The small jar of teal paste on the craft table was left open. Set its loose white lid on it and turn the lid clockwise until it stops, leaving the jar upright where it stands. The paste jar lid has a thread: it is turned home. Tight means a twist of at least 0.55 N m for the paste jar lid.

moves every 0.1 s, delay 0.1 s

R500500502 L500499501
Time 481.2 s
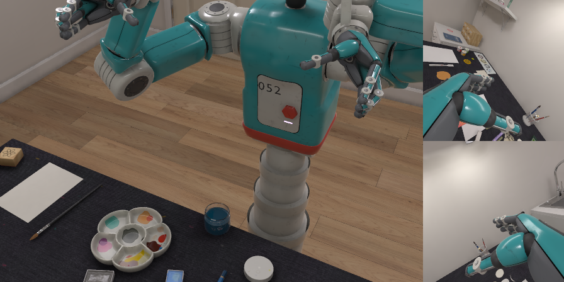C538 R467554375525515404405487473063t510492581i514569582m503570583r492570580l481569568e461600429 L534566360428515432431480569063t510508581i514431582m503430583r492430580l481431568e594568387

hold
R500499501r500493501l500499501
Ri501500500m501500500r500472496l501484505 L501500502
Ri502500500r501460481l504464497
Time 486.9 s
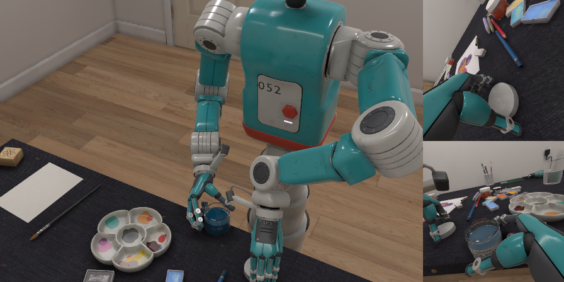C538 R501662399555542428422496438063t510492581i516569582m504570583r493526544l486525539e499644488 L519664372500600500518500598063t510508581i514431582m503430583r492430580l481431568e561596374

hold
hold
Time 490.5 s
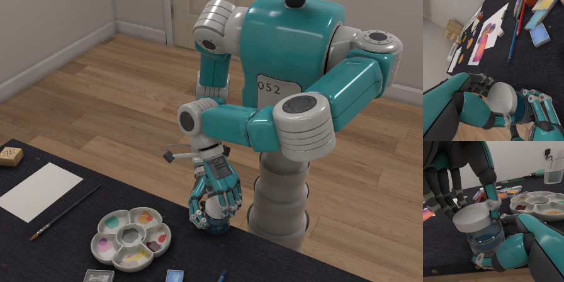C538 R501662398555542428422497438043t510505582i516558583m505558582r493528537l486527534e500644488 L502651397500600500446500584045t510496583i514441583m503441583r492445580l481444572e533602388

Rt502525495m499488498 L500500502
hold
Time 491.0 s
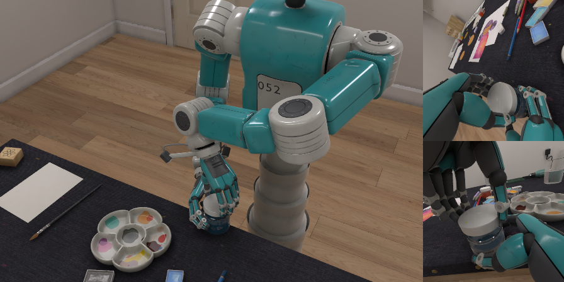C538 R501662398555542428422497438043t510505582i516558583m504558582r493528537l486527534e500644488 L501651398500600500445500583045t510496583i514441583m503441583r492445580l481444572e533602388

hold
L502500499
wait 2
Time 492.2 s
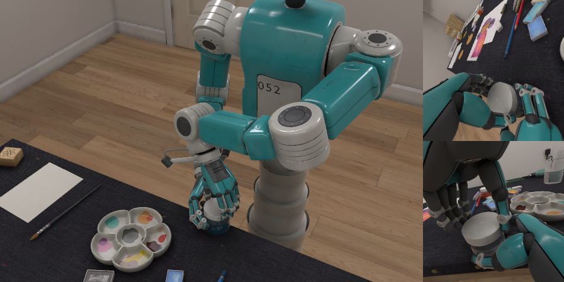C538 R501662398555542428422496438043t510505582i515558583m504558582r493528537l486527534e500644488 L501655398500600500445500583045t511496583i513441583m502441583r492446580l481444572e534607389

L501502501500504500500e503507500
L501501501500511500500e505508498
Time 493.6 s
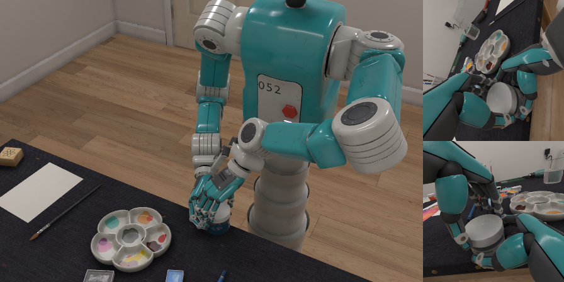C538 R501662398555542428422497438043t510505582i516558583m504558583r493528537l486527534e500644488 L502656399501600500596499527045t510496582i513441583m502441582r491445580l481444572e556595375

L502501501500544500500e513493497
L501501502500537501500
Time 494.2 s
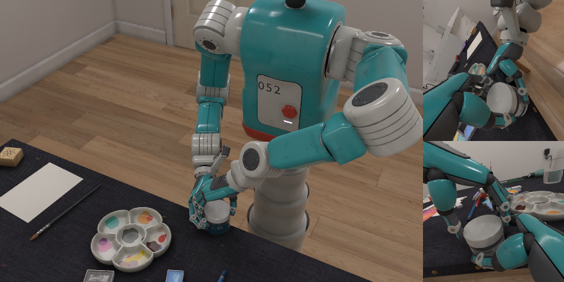C538 R501662398555542428422497438043t510504582i515557583m504557583r493528537l486527534e500644488 L502655398500600500596500472045t510496582i514441583m502441582r491446580l481444572e557588375

Rt501531492i500485498m500486497 L501500502501499500500t498481498i500510500m501506500
R501500501t502537488i499481497m500483496 L501500501501496500500t499494500i500503500m501502500r500501500
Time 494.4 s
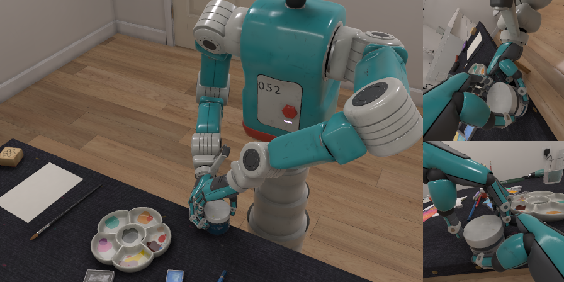C538 R501662398555542428422497438043t510505582i515557583m504557583r493528537l486527534e500644488 L502655399500600500596500473045t510496582i514441583m502441582r491446580l481444572e557588375

Rt502538487m499482495 L500496500500493500500t500501500i500499500m500499500r500499500l500499500
Ri499481497m499482495 L498493499500490499500t500503500i500497500m500497500r500496500l500497500
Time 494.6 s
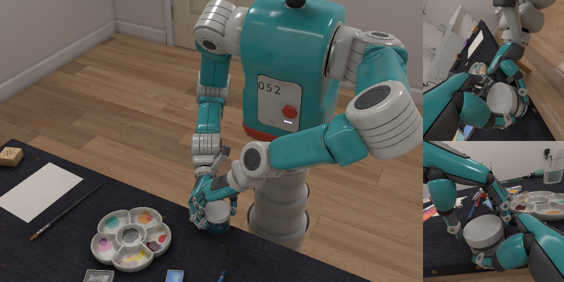C538 R501662398555542428422497438042t510505582i515557583m505557583r493528537l486527534e500644488 L502655398500600500598500478047t510498582i514441583m502441582r491445580l481444572e558589375

L498494500500479500500t500504500i500495500m499495500r500494500l500495499
L500497501500468500500t500506500i500493500m500493500r500489500l500491497
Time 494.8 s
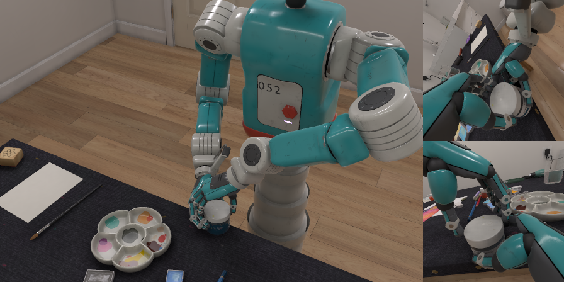C538 R501662398555542428422497438042t509505582i516557583m504558583r493528537l486527534e500644488 L501654398500600500600500491051t510500582i514440583m502439582r491442580l481441572e560592374

L501499500500459500500i500492499
L500500500499454500500i499492499e488521503
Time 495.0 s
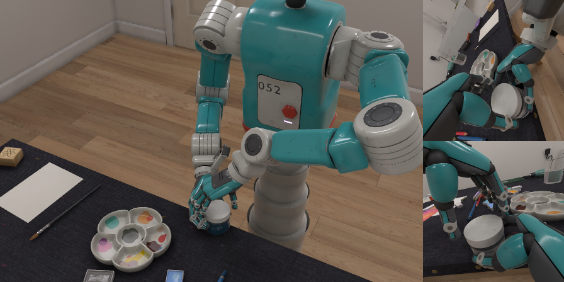C538 R501662398555542428422497438042t509505582i516557583m504558583r493528537l486527534e500644488 L501653398500600501598500521060t510504582i514434583m502434582r491435581l481436570e560598374

L500500500499452500500i500499500m501499501l500498499
L501499501500452501500i500501500
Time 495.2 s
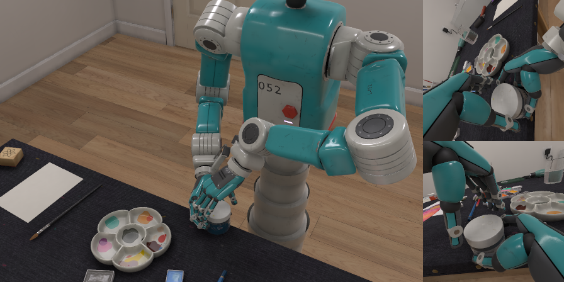C538 R501662398555542428422497438042t509505582i516557583m504558583r493528537l486527534e500644488 L501654398500600500585500553062t510505582i514432583m502433582r491434580l481434569e556602375

L501499501500452501500
L501499500500452500500
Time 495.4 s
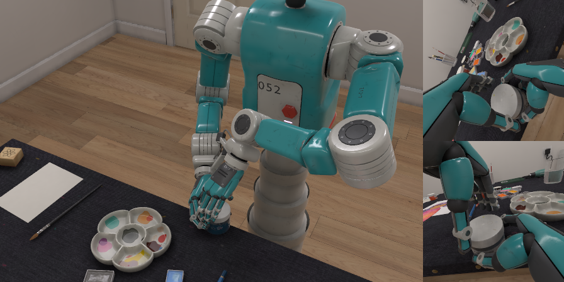C538 R501662398555542428422497438042t509505582i516557583m504558583r493528537l486527534e500644488 L501654398499600501561500579061t510505582i514434583m503433583r491434580l481434569e551606378

L501500500500452499500e471506515
L501500501500453500500e469491515
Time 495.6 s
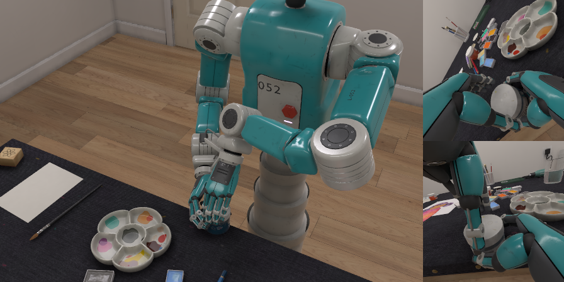C538 R501662398555542428422497438042t510505582i516557583m504558583r493528537l486527534e500644488 L501654398500600501529499596061t510505582i514434583m503433583r491434580l481434569e545607381

L501499501499453500500
L501500500499454500500
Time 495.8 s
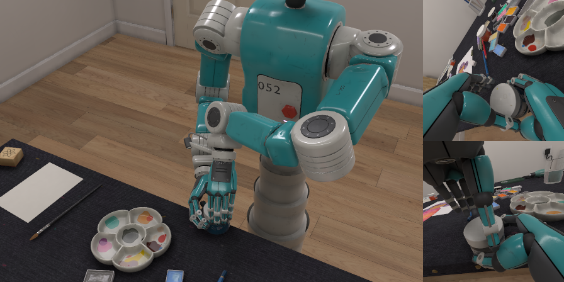C538 R501662398555542428422497438042t509505582i516557583m504558583r493528537l486527534e500644488 L501653398500600500495500600061t509504582i514434583m503433583r491434580l481434569e539606384

L502501500500460500500
L502501500500469500500
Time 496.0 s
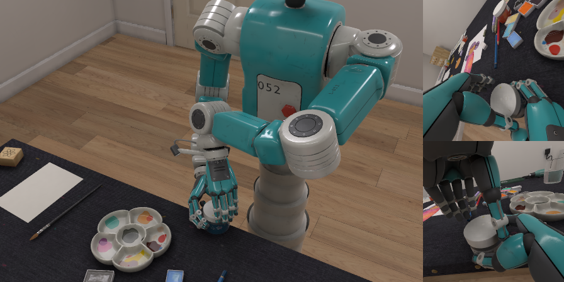C538 R501662398555542428422497438042t510505582i516557583m504558583r493528537l486527534e500644488 L501654398500600500471500596060t509504582i514434583m503433583r491434580l481434569e537608386

L502500500500483500500
hold
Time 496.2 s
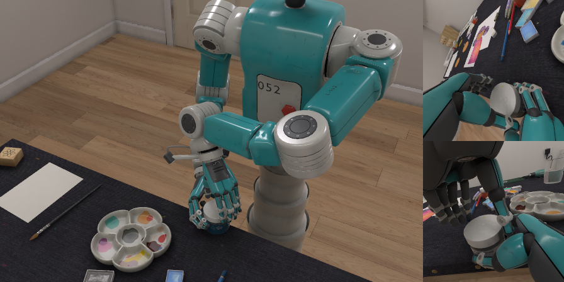C538 R501662398555542428422497438042t510505582i516557583m504558583r493528537l486527534e500644488 L501654398500600500452500588061t510504582i514434583m503433583r491434580l481434569e535609388

L501499501499499501500
hold
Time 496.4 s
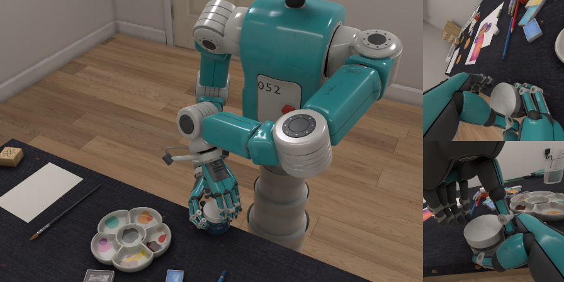C538 R501662398555542428422497438042t509505582i516557583m504558583r493528537l486527534e500644488 L501654398500600500450500587061t510504582i514434583m503433583r491434580l481434569e535609388

L501500500500500500500
hold
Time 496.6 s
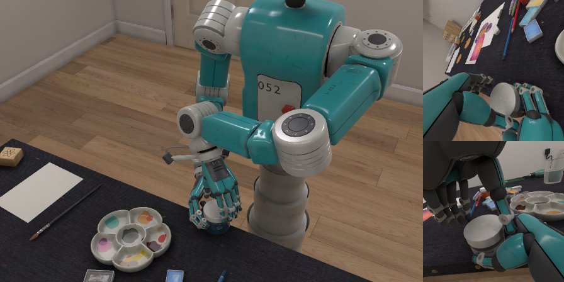C538 R501662398555542428422497438042t509505582i516557583m504558583r493528537l486527534e500644488 L501654398500600500450500587061t510504582i514434583m503433583r491434580l481434569e535609388

Rt504538487
Lt500495500i500506500m500505500r500506500l500505502
L501502501t500489500i500512500m500511500r500512500l500511503
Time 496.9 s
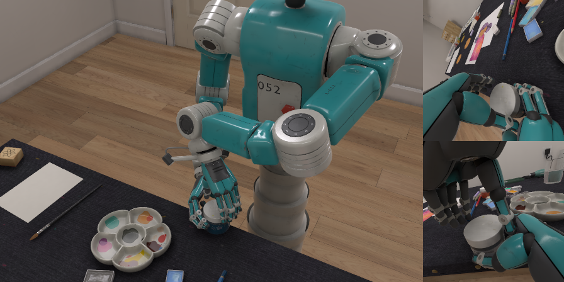C538 R501662398555542428422497438042t510505582i516557583m504558583r493528537l486527534e500644488 L501654398500600500450500587061t510504582i514434583m503433583r491434580l481434569e535609388

L501504500m500511500r500512500l500511502
L501503500t500491500i500505500m500511500r500507500l500504500
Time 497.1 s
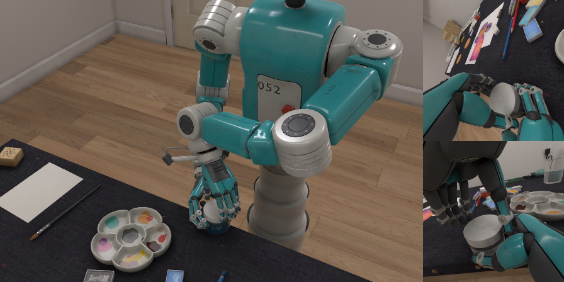C538 R501662398555542428422497438042t510505582i516557583m504557582r493528537l486527534e500644488 L501655398500600500450500587047t510498583i514441583m503440583r491442580l482443573e535609388

Lt500496500i500502500m500500499r500501500
Lt501483499i500507500m500502499
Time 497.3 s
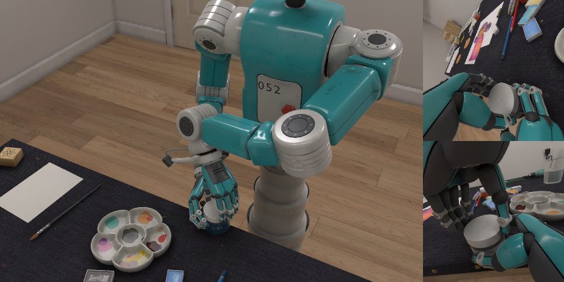C538 R501662398555542428422497438042t510505582i516557583m504557582r493528537l486527534e500644488 L501655398500600500450500587047t510498582i514441583m502442583r491446580l482446572e535609388

L501501501500502500500t502472496i499514499m500506499
L501501501500511500500t502471495i499516499m500508499l500499500
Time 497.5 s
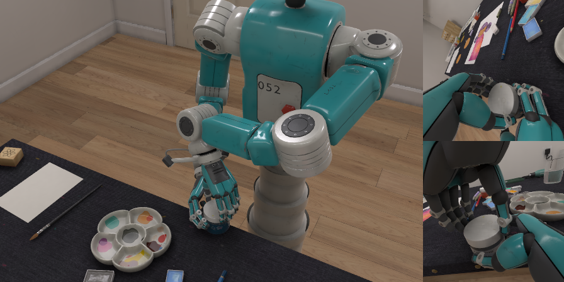C538 R501662398555542428422497438042t510505582i516557583m504557582r493528537l486527534e500644488 L501655398500600500450500587047t510497582i514441583m502440582r491445580l482445572e535609388

L501502501500522500500t502471494i499518498m501511499r500503500l500502500e509504494
L501502500500536500500i500519498r501505499e514503490
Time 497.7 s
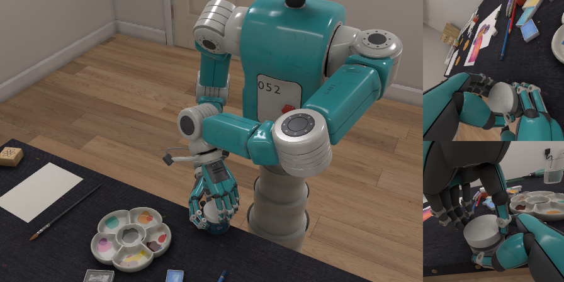C538 R501662398555542428422497438042t510505582i516557583m504557582r493528537l486527534e500644488 L501655398500600500460501592044t510495582i513441583m502440582r491444580l482444572e536609387

L501502501500546500500
L501502501500551500500i500518498
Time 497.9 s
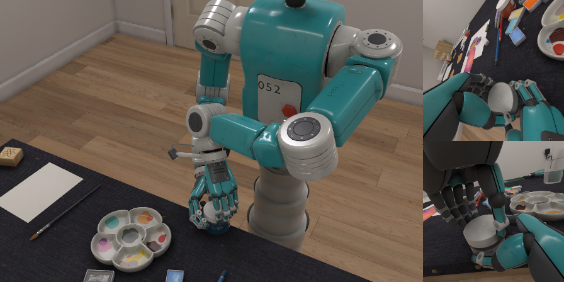C538 R501662398555542428422497438042t510505582i516557583m504557582r493528537l486527534e500644488 L501655398500600500488500599044t510495583i514442583m502441583r491446580l482446572e539608385

L501502501500553500500
L501503502500553500500
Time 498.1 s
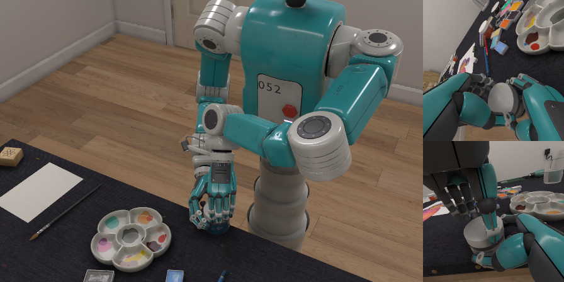C538 R501662398555542428422497438042t510505582i516557583m504557582r493528537l486527534e500644488 L501655398500600500516500599044t510496583i514442583m502441583r491446580l482446572e541606383

L501503502500552500500
L502503502500553499500
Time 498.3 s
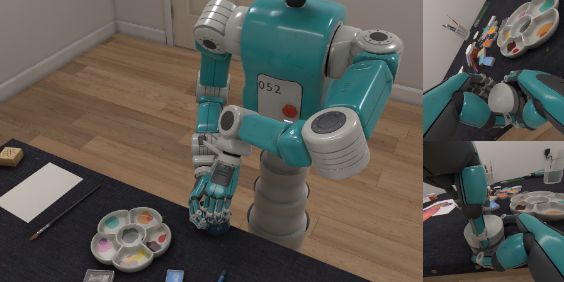C538 R501662398555542428422497438042t510505582i516557583m504558582r493528537l486527534e500644488 L501655398500600500552500586044t510496583i514443583m502442583r492446580l482446572e546602379

L502503502500553499500
L502503501500553500500t501470493i499516498r500503500e523487493
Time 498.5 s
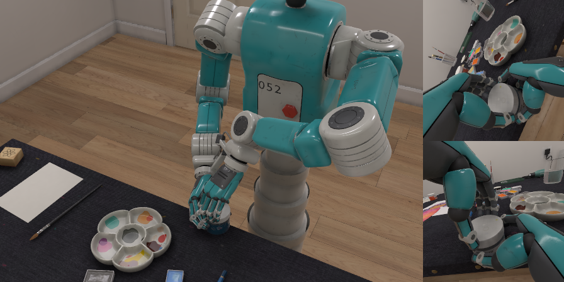C538 R501662398555542428422497438042t510505582i516557583m504557582r493528537l486527534e500644488 L501655399500600500585500552044t510496583i514443583m502442583r492447580l482446572e554596376

L502503501500552500500e520494495
Rt502537487i499480497 L502503501500546500500e510493498
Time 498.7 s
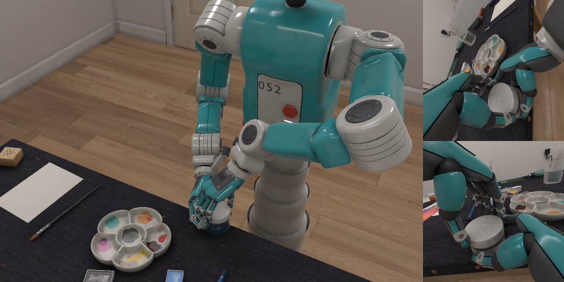C538 R501662398555542428422497438042t510505582i516557583m504558582r493528537l486527534e500644488 L501655399500600500597500526044t511496583i514443583m502442583r491447580l482446572e556594375

L502503502500538500500t498471493i500517498
L501503502500523500500t493471493i501518498r501503500
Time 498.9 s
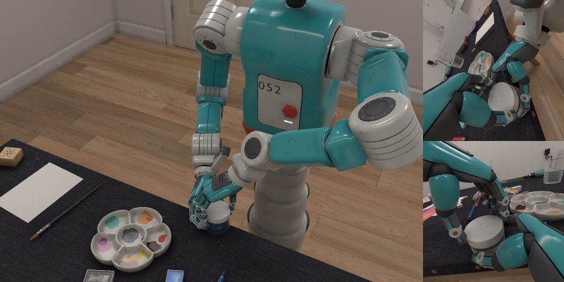C538 R501662398555542428422497438042t510505582i516557583m504557582r493528537l486527534e500644488 L502655398500600500599500486043t517495582i512442582m501442582r491448580l482446572e558590375

Lt489472493
L501503502500503500500t487471492r501501500
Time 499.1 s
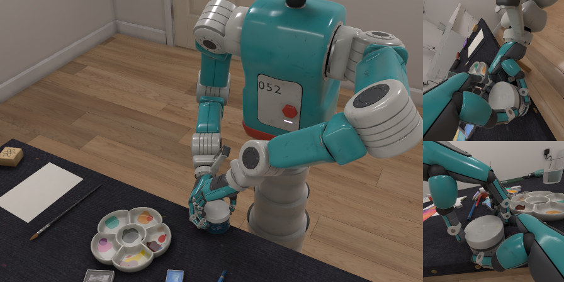C538 R501662398555542428421497438042t511505582i515557583m504557582r493528537l486527534e500644488 L502655398500600500596500474042t518495582i512442582m501443582r491449580l482446572e557588375

Lt486471492m503508499r501499500
Lt485471492
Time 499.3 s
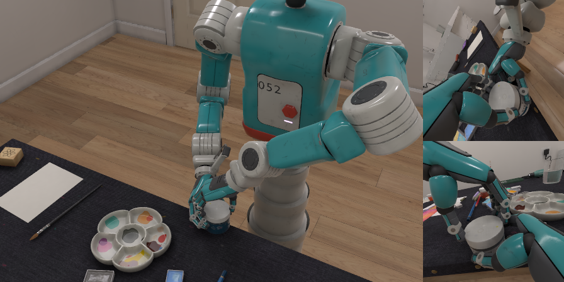C538 R501662398555542428421497438042t511505582i515557583m504557582r493528537l486527534e500644488 L502655398500600500596500473043t517495582i512442582m501443582r491449580l482446572e556587375

L502503502500501500500t490476495i501514499m502506499r501500500
L501502502500497500500t496492500i501505500m501502500r500501500
